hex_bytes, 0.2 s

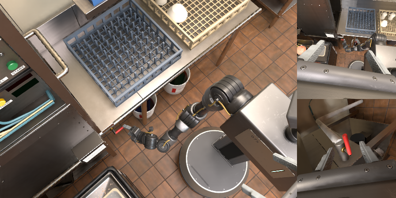R -129 1597 344, -70 56 44, 37 81 -44, 66. L 273 638 32, -54 66 51, 78 17 61, 110. Camera 2305, 0 95 33, 100 0 0

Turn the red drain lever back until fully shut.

7AC80E67581D7F37D6086800800800800800800000
